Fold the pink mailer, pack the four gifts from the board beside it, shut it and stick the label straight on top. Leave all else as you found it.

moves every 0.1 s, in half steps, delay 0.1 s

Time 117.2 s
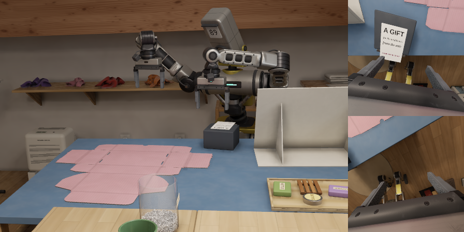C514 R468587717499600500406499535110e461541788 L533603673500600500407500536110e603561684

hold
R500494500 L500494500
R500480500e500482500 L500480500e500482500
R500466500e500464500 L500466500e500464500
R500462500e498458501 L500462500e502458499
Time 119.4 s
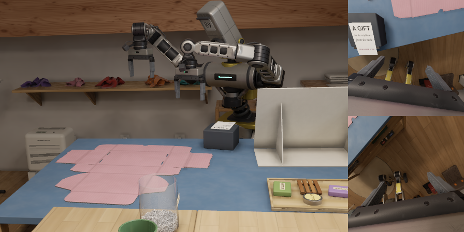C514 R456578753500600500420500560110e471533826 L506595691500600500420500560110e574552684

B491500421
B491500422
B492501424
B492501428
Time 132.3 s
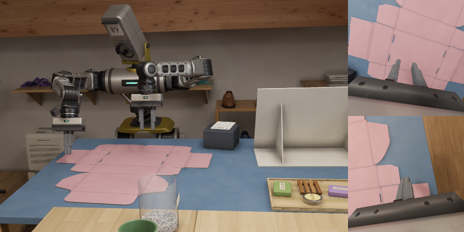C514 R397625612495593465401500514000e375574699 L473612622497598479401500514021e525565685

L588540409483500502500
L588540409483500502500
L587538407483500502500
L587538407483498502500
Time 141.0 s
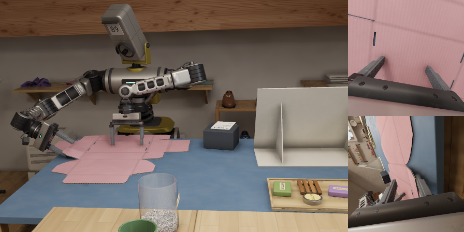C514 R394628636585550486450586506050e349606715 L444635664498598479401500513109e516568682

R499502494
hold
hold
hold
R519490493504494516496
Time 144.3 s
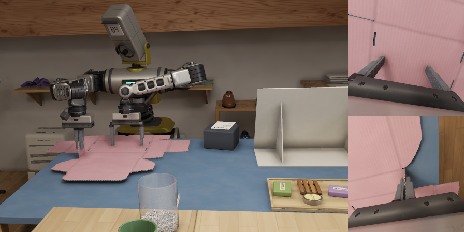C514 R404626634498599489401499511003e368583701 L444635664497598479401500513109e516569682

R502492517452500503500
R505492531463500503500
R506494542480498501500
R509500552496498500500
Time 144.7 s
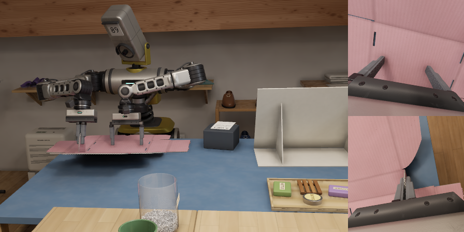C514 R404623638494591459401499512003e354584708 L444635664497598480401500514109e516569682

R511506560504498498500
R512518562
R513526559
R511538555
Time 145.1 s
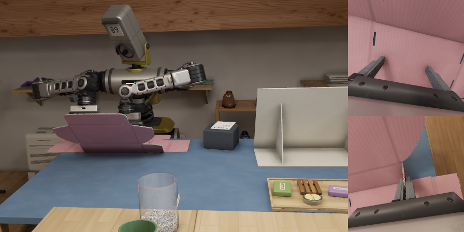C514 R405622649494590456401499512003e349584712 L444635664497598480401500514109e516569682

R511546551
R510552545
R508558537
R507566526
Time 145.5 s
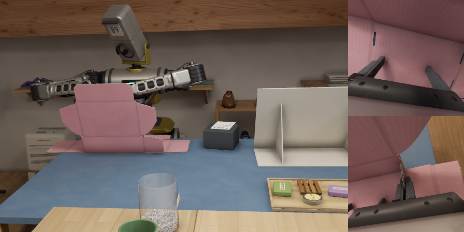C514 R406628657494590457401499512003e346587714 L444635664497598479401500514109e516569682

R505572518
R504562507508498498506
hold
hold
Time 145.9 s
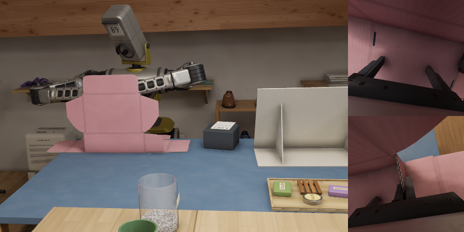C514 R406634660495591458401500512004e345590715 L444635664497598479401500513109e516569682

hold
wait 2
R501526497506498499490 L503478514500498496489
L505442536500498496460
L506444571498500496460e505452513
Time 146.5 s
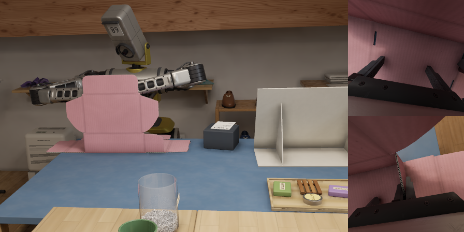C514 R406634659495591459401500512003e345590715 L445632666498598479401501513086e517565683

R502526499 L508476602498500496460
L510498614493498499460
L511506616490498503468
L509516613487500505500
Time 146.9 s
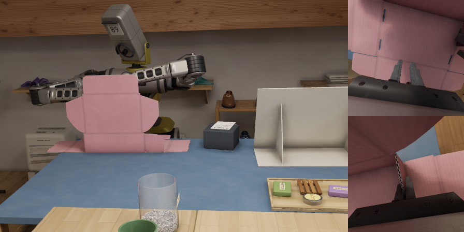C514 R407634659495591459401500512003e345589715 L447626688499597475401502512007e515558685

L506530603484500504500e436478502
L505566565484498504500e422504493
L503594523484498504500e425534485
L498570488476500506500
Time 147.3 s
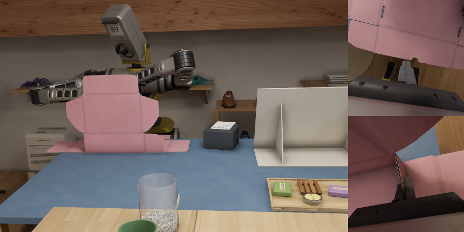C514 R407634659495591459401500512003e345589715 L448636706496593463401501511000e500559684

L494522467469500505500
L496482471479500502500
L499460485
L499448485498500501500
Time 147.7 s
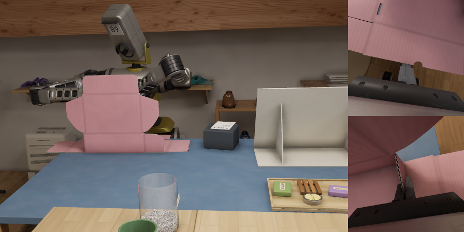C514 R407634659495591459401500512003e345589715 L448639702494585448401500511000e495557685

L497448477
R501526502505496502500 L495448464
L493450456
L491458448
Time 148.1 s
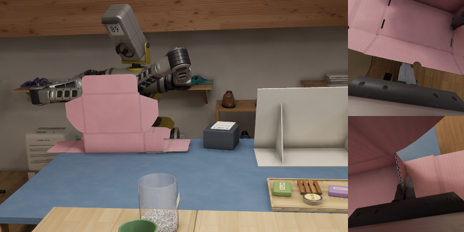C514 R407634659495591459401500513003e345589715 L447628697494585448401500512000e505551687

L492466446
L493478443
L494488440
L494500440
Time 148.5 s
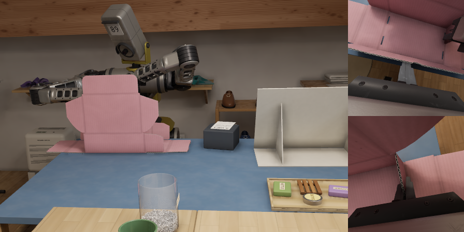C514 R407634659495591459401500513003e345589715 L446622687494585448401500512000e512551687

L494510445
L495518451
L496524457
L495526464
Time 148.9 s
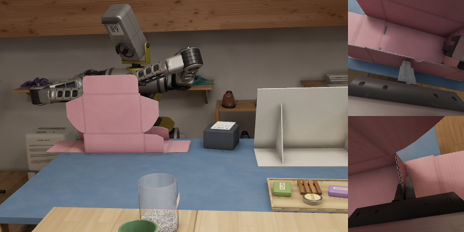C514 R407634659495591459401500513003e345589714 L445624677494585447401500512000e514555686

L497526472
L499518485
L503506496504500498500
L520486526517500498500
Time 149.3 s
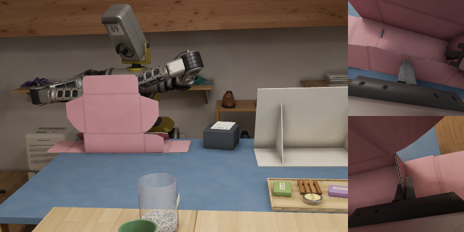C514 R407634659495591459401500513003e345589714 L444627673493585447401500512000e514557685

L546470557531500495500e554478521
L567476571537500494500e574486525
L580496567538500496500e588506526
L589516550538500496500
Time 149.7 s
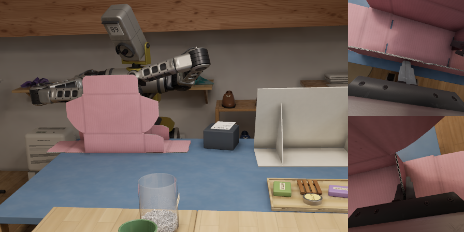C514 R407634659495591459401500513003e345589714 L455623685496594466401500512000e529555690

L595530531540500495500
L600542513540500495500
L593544501536500495500
L557530497521500496500
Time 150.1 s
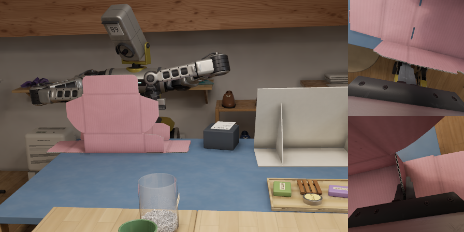C514 R407634659495591459401500513003e345589715 L476630690499600494401499512000e550566698

L519510497508500498500
hold
hold
L499502498
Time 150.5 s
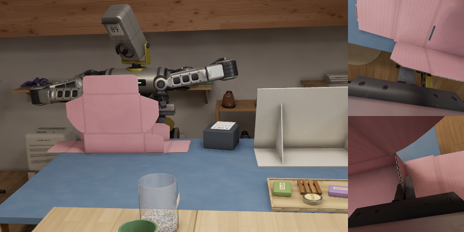C514 R407634659495591459401500513003e345589715 L480632690500600500401500512000e552567699

hold
L506504481
L519506450
L520504431e504504503
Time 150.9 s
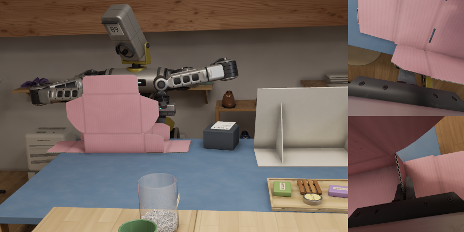C514 R407634659495591459401500512003e345589714 L482632685500600500401500512000e553569699

L508494433e493494495
L491484444
L478482453
L466486461
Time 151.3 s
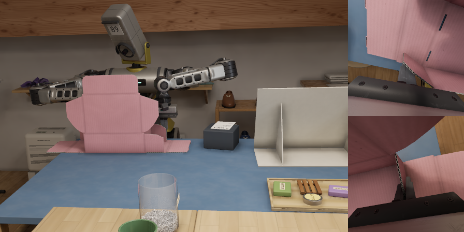C514 R407634659495591459401500513003e345589715 L481630673500600500401500512000e549567697

L456488467
L445492477
L439498487
L438504498
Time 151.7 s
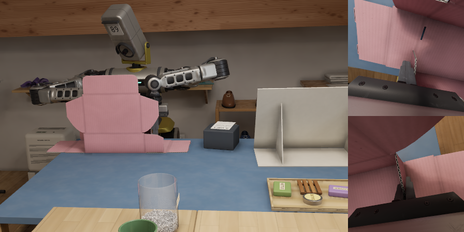C514 R407634659495591459401500513003e345589715 L470628668500600500401500512000e538565690

L439508509e446488479
L443512521e452492482
L450516530e460500485
L463518533e472500490
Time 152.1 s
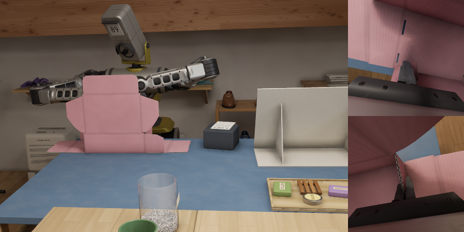C514 R407634659495591459401500512003e345589715 L458630673500600500401500512000e528564686

L476514528
L488510520
hold
L508504480
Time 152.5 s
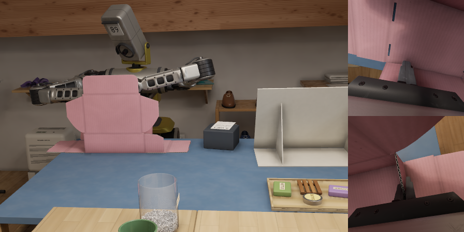C514 R407634659495591459401500512003e345589715 L455632678500600500401500512000e526564685

L525506444
L547504430
L572498444
L587492455502500512500
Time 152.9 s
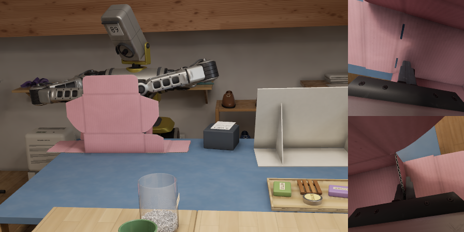C514 R407634659495591459401500512003e345589715 L465632666500600500401500512000e533567687

L592484452503500537500
L587482439507500553500
L577482419506502555500e574542551
L557486407506502551500e533534524
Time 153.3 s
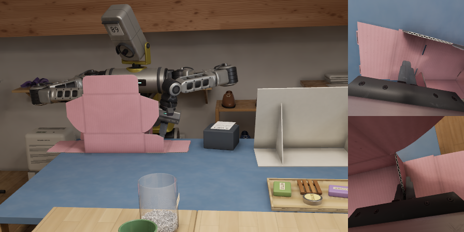C514 R407634659495591459401500512003e345589715 L483628653466594505407466511000e554575699

L536490405504500543500e495526491
L511496413502500535500
L492500423503500528500
L471506445504500529500
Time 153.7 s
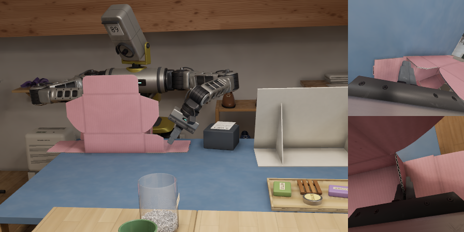C514 R407634659495591459401500512003e345589715 L487627634441581508420441510000e550581695

L450508477504500538500
L452512512503500541500
L472518542503500537500
L487518557503500523500
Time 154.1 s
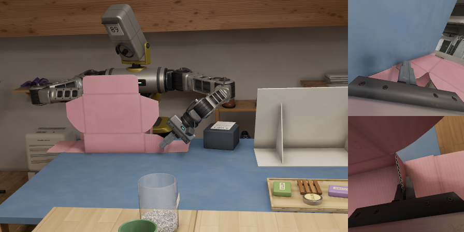C514 R407634659495591459401500512003e345589715 L479629635421561510439421508000e551590696

L487512557
L479506551496496488500
L471502544488490468500
L463498537480484458500
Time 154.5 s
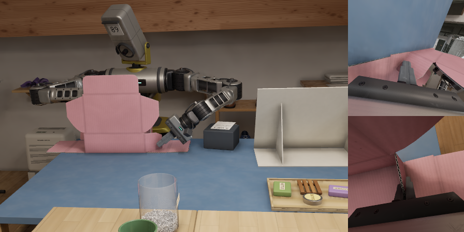C514 R407634659495591459401500512003e345589715 L475630647426567504434426508000e558588702

L456496532476482454500e496440497
L452498529473484453500
L447502528471486454500
L448504513471488454500
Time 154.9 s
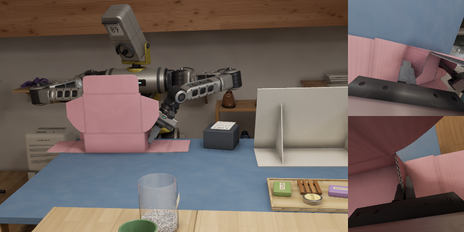C514 R407634659495591459401500512003e345590715 L465630654454586481411455511000e553575699

L452502491475492452500
L459498474477494451500
L466498466481498451500
L474498464490500463500
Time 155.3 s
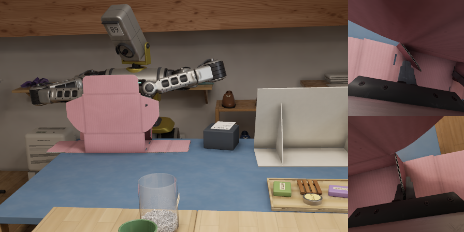C514 R407634659495591459401500512003e345590715 L456630650488592463401492512000e532565687

L478498466495500482500
L485502476
L492502489
L501482502
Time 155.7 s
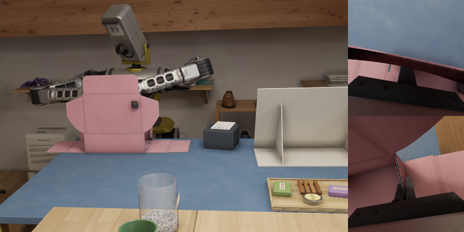C514 R407634659495591459401500512003e345590714 L453629646496592462401500512000e524564685

L507446517
L518424529
R499526503 L530420532e538458530
L543436534496500500540
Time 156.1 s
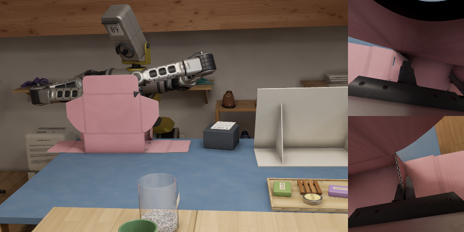C514 R407634659495591459401500512003e345589715 L457615651495592461401500513000e529557689

L553458538489500501500
L545480531489500501500
L522494516
hold
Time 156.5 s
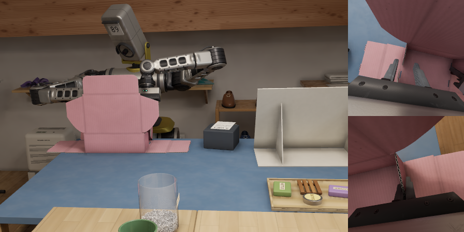C514 R407634659495591459401500512003e345589715 L466609658494589455401500513040e539554695

hold
hold
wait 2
L500502496
L502504495
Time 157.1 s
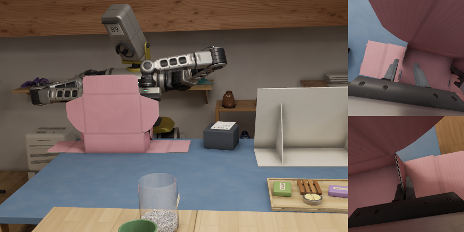C514 R407634659495591459401500512003e345589715 L465609658494589455401500513040e539554695

hold
hold
hold
L506520524
L513540547
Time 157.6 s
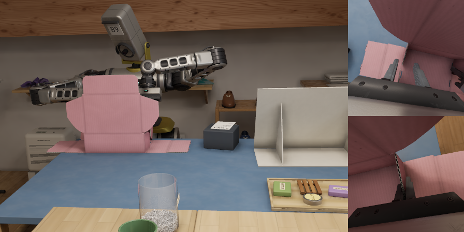C514 R407634659495591459401500512003e345589715 L466609658494589455401500513040e540555695

L512558541
L506572524e503522492
L502580512e494526485
L499576503500500500496e491530482
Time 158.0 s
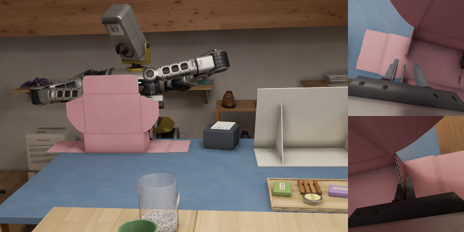C514 R407634659495591459401500512003e345589715 L468623666494589455401500513040e541560694

L498554488
L497530477
L496514471
L498508470
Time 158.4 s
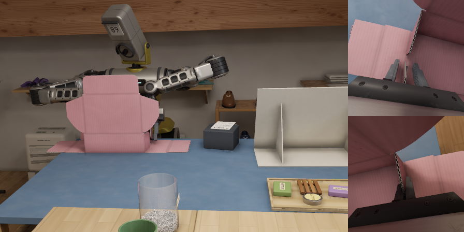C514 R407634659495591459401500512003e345589715 L468632663494589455401500512036e540564692

L497510468
L498512470500500500494
L495518478
R499524503 L495522487
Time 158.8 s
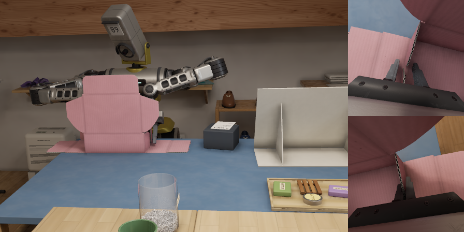C514 R407634659495591459401500512003e345589715 L467634657494589455401500512030e539565691

R499512498512496498500 L497520495
R500500496519496497500 L500516500499500498470
R502498495515498499500
hold
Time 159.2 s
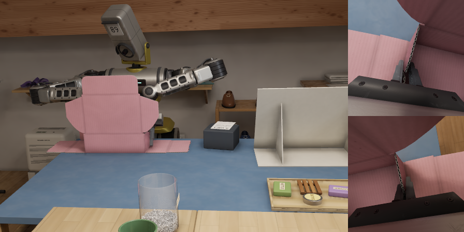C514 R407634658496594465401500510003e346589714 L466635656494589455401500512003e538566690

hold
hold
hold
R500502500504500500528
hold
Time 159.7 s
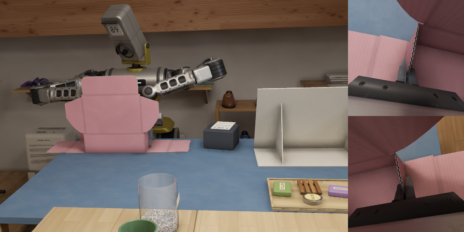C514 R407634658496594465401500511017e346588713 L466635656495589455401500512002e538566690

hold
hold
R515498503498500501504
R542494512494500501500
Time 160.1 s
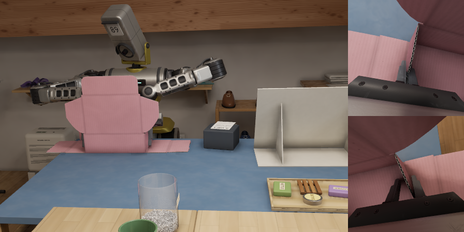C514 R408633659496594466401500511035e347588713 L466635656495589455401500512002e538566690

R557490511492500502500
R554486495
R544486477
R536490465
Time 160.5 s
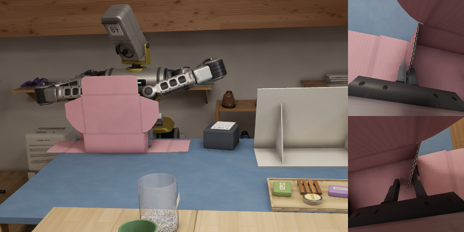C514 R419631658495593462401499511035e355587707 L466635656494589455401500512002e538566690

R528494463
R519498463
R515500468
R509502475
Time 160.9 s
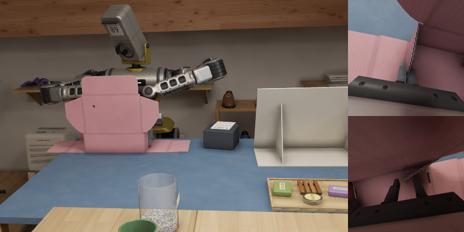C514 R424630650495593463401499511035e362586703 L466635656495589455401500512002e538566690

R505502484
hold
R497500506
R488500529
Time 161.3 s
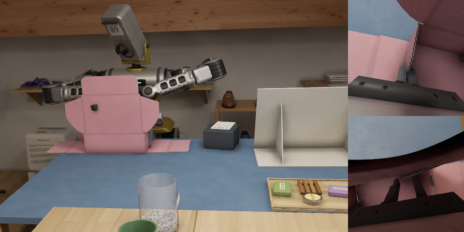C514 R424630649495593463401499511035e363586703 L466635656495589455401500511002e538565690

R475502547
R458502554
R440500536
R423494504
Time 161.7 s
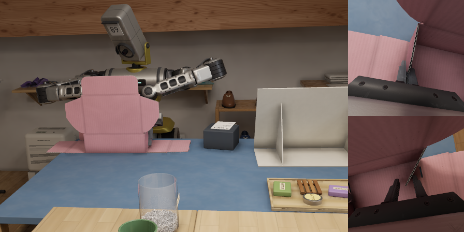C514 R415630659496592462401500511035e352587709 L466635656495589455401500512002e538566690

R425496508506500499500
R445504551512500498500
R451510580519500497483
R436508576521500498500
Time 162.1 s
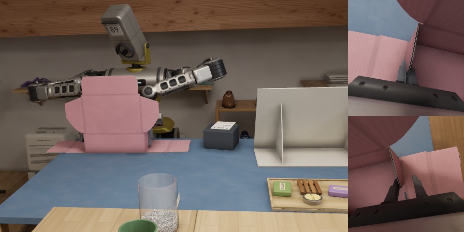C514 R402630668497595469401500511026e340587719 L466635656495589455401500512002e538566690

R422508568521500498474
R419510565521500498500
R439510573521500498500
R476510587521500498500
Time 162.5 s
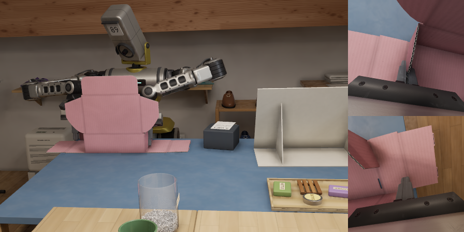C514 R386632683499599484401501510000e329587734 L466635656495589455401500512002e538566690

R523508574522500500500
R567506537522500500500
R566506497518500500500
R525504466
